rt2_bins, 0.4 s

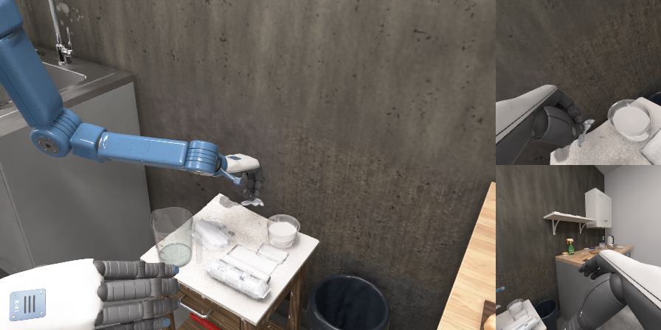R 690 48 441, -6 74 -67, 84 39 36, 136, tips 21 -15 175, 30 148 177, 6 149 178, -18 150 173, -40 147 146. L 494 705 125, 8 20 -98, -6 -98 -21, 0, tips 24 -71 173, 29 -90 177, 6 -69 177, -18 -77 173, -39 -80 155. Camera 1111 -244 962, -47 70 -53, 83 56 1

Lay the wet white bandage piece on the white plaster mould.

0 128 128 128 128 128 128 0 128 128 128 128 128 128 128 128 128 128 128 128 128 128 128 126 121 128 123 134 111 255 128 128 128 128 128 128 128 128 128 128 128 128 128 128 128
